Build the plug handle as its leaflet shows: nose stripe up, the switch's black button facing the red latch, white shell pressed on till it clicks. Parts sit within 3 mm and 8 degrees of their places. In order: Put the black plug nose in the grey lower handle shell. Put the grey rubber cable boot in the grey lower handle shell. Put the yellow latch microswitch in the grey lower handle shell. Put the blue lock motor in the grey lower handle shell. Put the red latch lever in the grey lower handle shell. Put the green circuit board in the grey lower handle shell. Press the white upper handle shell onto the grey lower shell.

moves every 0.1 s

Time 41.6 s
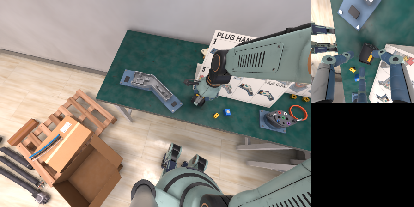C569 R557638310500600500564500577050t500469647i530517647m471517647e557512250

R500485499t500482499
R500490500
Rt500497500
hold
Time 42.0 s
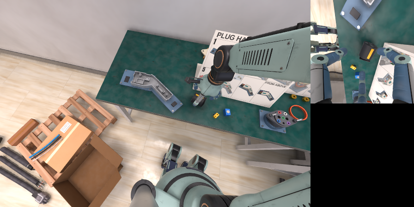C569 R557634309500600500564500577082t500451647i542524647m458524647e557511247

R500500500
hold
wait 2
R504499504500506500500
R507498508500512500500
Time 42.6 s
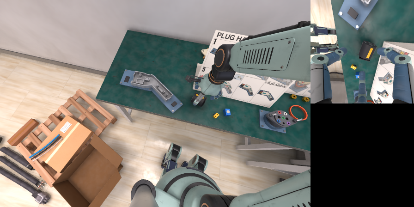C569 R558634311500600500569500573082t500451647i542524647m458524647e557511248

R508502510500516500500
R508508510500518500500
R505514507500518500500
R502516503500515500500
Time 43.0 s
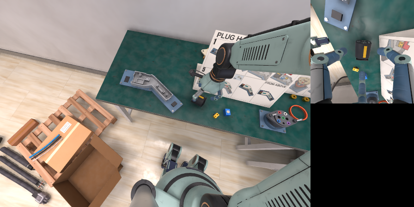C569 R560638314500600500585500553082t500451647i542525647m458524647e558513252

R500511501501509500500
hold
hold
hold
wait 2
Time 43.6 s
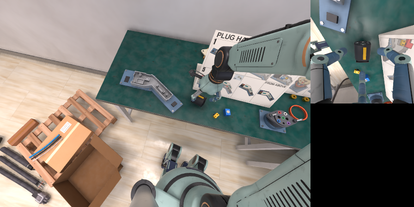C569 R560640314500600500587500549082t500451647i542525647m458524647e559514254

hold
R501509500
R501518500
R501522501
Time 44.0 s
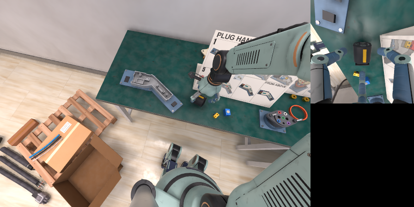C569 R561645314500600500587500549082t500451647i542525647m458524647e559516256

R500522500
R500520499
R499515499
R499508500
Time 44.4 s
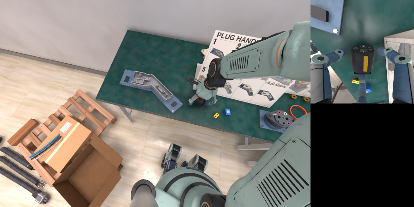C569 R560652314500600500587500549082t500451647i542525647m458524647e559520262

hold
R500500500
Rt500506500i495497500m505497500
Rt500512500i490494500m510494500
Rt500512500i490494500m510494500
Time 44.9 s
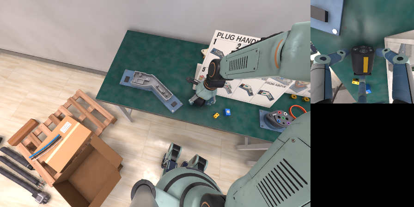C569 R560653314500600500587500549068t500459647i537521647m463521647e559520262

Rt500502499i497498499m503498499
Rt500505498i493496498m508496498
R500500500t500509497i487492496m514492496
Rt500513497i484491495m517490495
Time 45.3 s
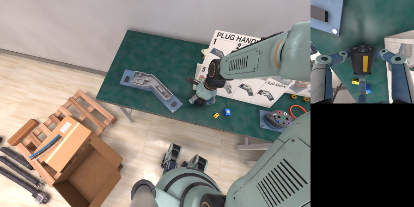C569 R560653314500600500587500549059t500462646i533519646m468519646e559520262

Rm514492496
Ri486491496
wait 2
R500492500499500500500
R499482501499499500500
R492472504499497500500
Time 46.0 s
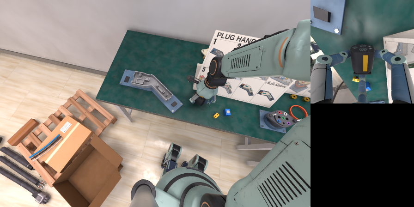C569 R560650314500600499587501549058t500463646i532519646m468518646e559518260

R482467506498496500500
R466471513497496501500i487490496
R453481519497496501500
R443491522497495501500
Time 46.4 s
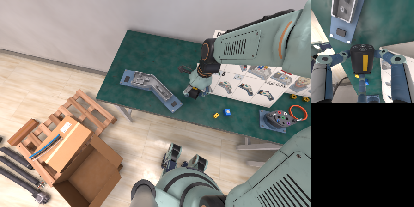C569 R549638318499600497584502554058t500463646i532519646m469518646e554516258

R438498521497495501500
R438500521497496502500
R441500522498496502500
R443498521498496502500i487489495
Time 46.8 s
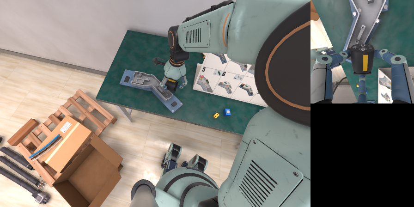C569 R520637329499600492580506560058t500463646i532519646m469518646e543523267

R443496520498496502500
R442498521498496502500
R441501522498496502500
R441501523498496502500
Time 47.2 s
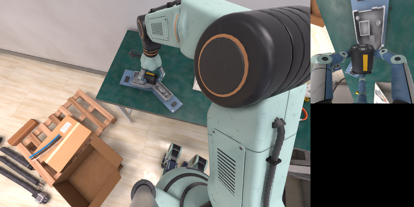C569 R498636337498599488576509564058t500462646i533518646m469518646e530534276

R442500523498496502500
R444501520499497502500
R449503517499497501500
R464506512499497501500
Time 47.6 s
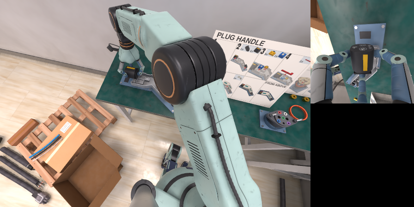C569 R470636346497599484572513568058t500462646i533518646m469518646e515552284

R479509507499497502500
R492505504
R498501501
Ri487489496m510493497
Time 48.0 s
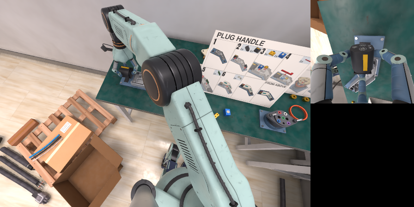C569 R464639348496598483570515570058t500462646i533518646m469518646e511559286

hold
hold
hold
hold
R500503500
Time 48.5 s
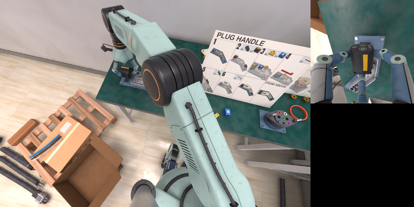C569 R465639348496599483570515570058t500462646i533518646m469517646e511559286

R501506500500501501500
R501507499
R500505499500501501500
R500503499
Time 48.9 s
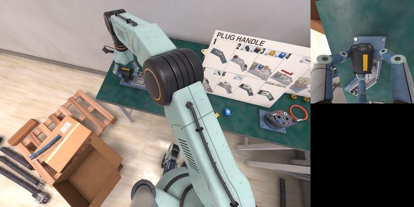C569 R465642348495598483571516569058t500462646i533518646m469517646e512559286

R500501500500501500500
hold
hold
R500499500
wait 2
R500500500
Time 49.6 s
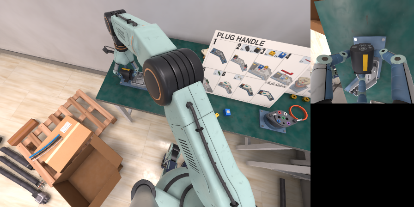C569 R465642348494598483571516568058t500462646i533518646m469517646e512559286

R500501500500499501500t501512497i487488495m509493497
R500502501
R501503501
R501503500
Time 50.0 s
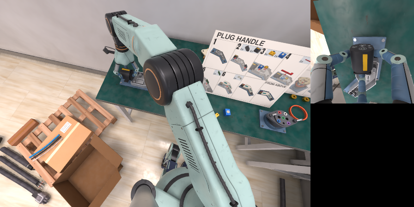C569 R465643348494598483571516569058t500462646i533518646m469517645e512559287

R501502500
R501504500m508495498
R501505501
R501503502
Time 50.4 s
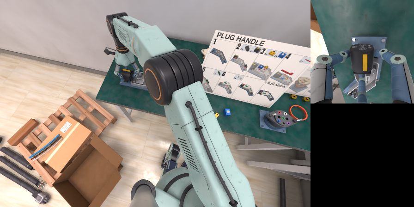C569 R465645348494598483571516569058t500462646i533518646m469517646e512560287

R501500502501500500500
R500500500505500499500
R499500498509500498500
R499501497511500497500
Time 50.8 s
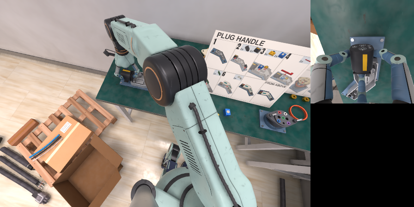C569 R465645348496600492571509570058t500462646i532518646m469516646e512556285

R499502497511500498500
R499502498507500499500
hold
hold
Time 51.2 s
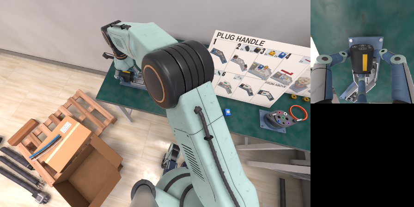C569 R465646348498600500571502570058t500462646i532518646m469516646e512550282

hold
R500499500
Rt501514496i487488495m508496498
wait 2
R500503500
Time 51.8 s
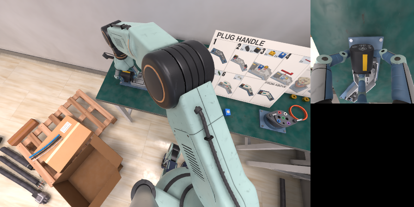C569 R465646348498600500571502570058t500462646i532518646m469517646e512550282

R500507500
R500508499500500501500
R500507499
hold
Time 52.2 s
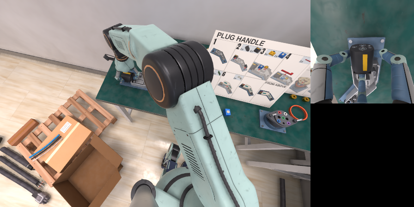C569 R465649347497600500571502570058t500462646i532518646m469517646e512551282

R500501500t501510498i490491497m505497499
R500501500t500503499i497497499m502499500
Rt500499500i501500500m499501500
Rt500497500i503501500m497502500
Rt500496500i503502500m496502500
hold
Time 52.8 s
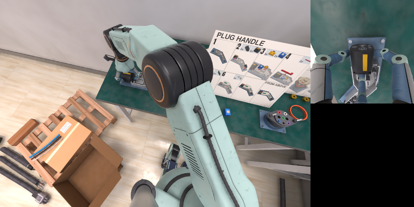C569 R465650347497600500571502570064t500459646i535519646m466519646e512551282

Rt500499500i502501500m497502500
Ri501501500
Rt500500501i501501501m498502501
Ri501501501
Rt500499500
Ri500501500
hold
R500498500
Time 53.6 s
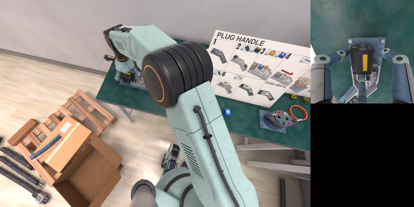C569 R465650347497600500571502570070t500457646i537522647m463521647e512551282

R500491499
R500482499
R502471497
R505463493
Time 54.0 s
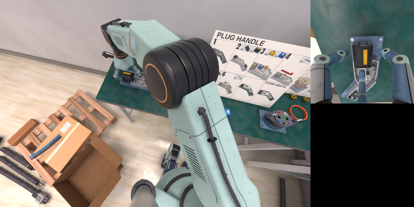C569 R465642347497600500571502570071t500457646i537522647m463521647e514547280

R514463480500500499500
R523467466500500498500
R529474456
R532482451499500499500
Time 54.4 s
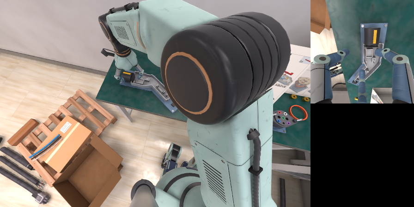C569 R474628334498600501571501570071t500457646i537522647m463521647e522529269

R530489454499500498500
R526493461
R519495472
R513496482
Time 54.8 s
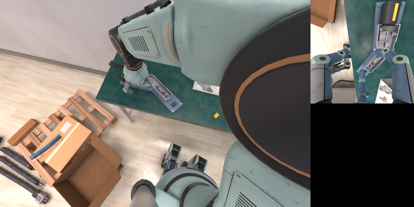C569 R485624317499600501571500570071t500457646i537522647m463521647e532517257

R506498491499500499500
hold
R500500500
hold
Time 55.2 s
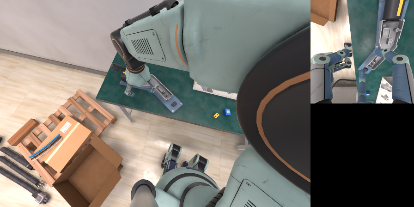C569 R487624314500600500571500570071t500457646i537522647m463521647e533516256

hold
B501498500
B504494500
B506489500
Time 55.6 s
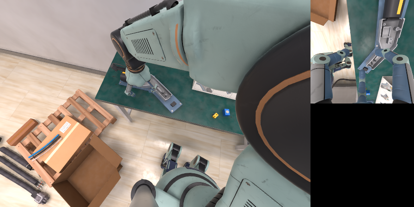C569 R487624315500600500571500570071t500457646i537522647m463521647e534516256

B508485500
B510481500
B512478500
B514474501
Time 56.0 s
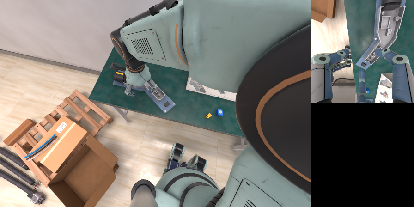C569 R487624315500600500571500570071t500457646i537522647m463521647e532516256

B516471501
B518469500
B519466500
B519464500
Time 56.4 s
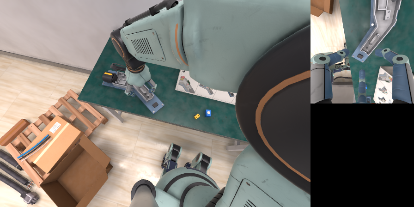C569 R487624314500600500571500570071t500457646i537522647m463521647e531516255

B520463501
B521463501
B520463500
B520462500
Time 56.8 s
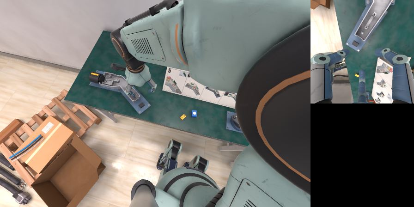C569 R487624314500600500571500570071t500457646i537522647m463521647e533516256

B520463500
B519465501
B518467501
B517469500
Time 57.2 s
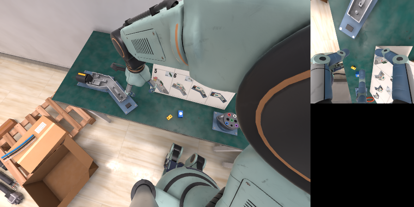C569 R487624315500600500571500570071t500457646i537522647m463521647e531516256

B516472500
B514475500
B512478500
B510482500
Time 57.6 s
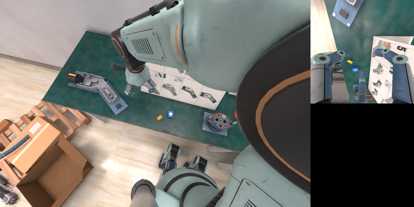C569 R487624315500600500571500570071t500457646i537522647m463521647e533516256

B507486500
B505490500
B503494500
hold
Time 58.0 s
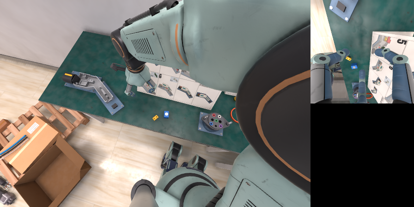C569 R487624315500600500571500570071t500457646i537522647m463521647e533516256

hold
B501499500
B502498500
B502497501
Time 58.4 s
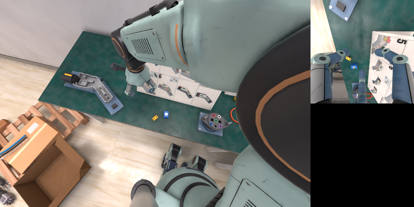C569 R487624315500600500571500570071t500457646i537522647m463521647e533516256

B502496501
B502495500
B503494500
B503494500
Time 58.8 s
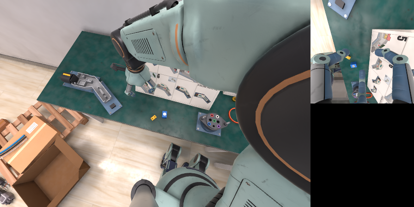C569 R487624315500600500571500570071t500457646i537522647m463521647e533516256

B504493500
B504493500
B504493500
B504492500
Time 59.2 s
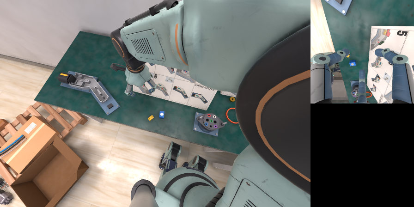C569 R487624315500600500571500570071t500457646i537522647m463521647e533516256

B505491500
B505491500
B505491500
B505491500
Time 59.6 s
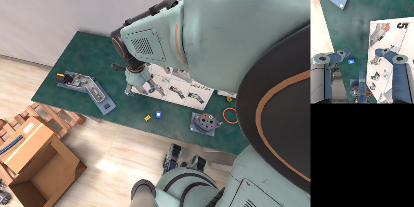C569 R487624315500600500571500570071t500457646i537522647m463521647e533516256

B505491500
B505491500
B505490500
B505490500
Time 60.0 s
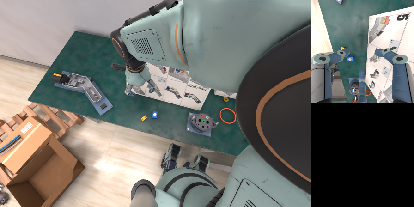C569 R487624315500600500571500570071t500457646i537522647m463521647e533516256

B505491500
B505491500
B505492500
B505492500
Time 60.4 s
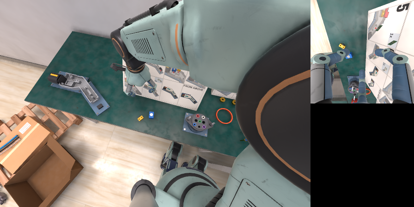C569 R487624315500600500571500570071t500457646i537522647m463521647e532516256

B504492500
B504493500
B504493501
B503494501
